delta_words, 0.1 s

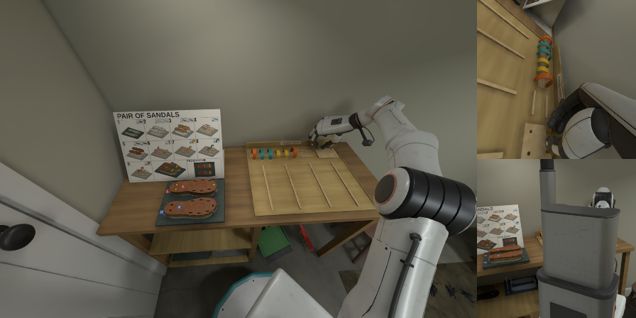R 418 541 615, 13 96 25, -90 1 44, 13, tips 21 49 177, 34 84 178, 9 84 178, -14 57 94, -31 55 84. Base. Head 43 46. Camera 1389, 0 72 69, 100 0 0

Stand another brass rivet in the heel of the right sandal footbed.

R down 3 tipaway 0 open 1t499500500i500500500r500501499l501500500 B500500500
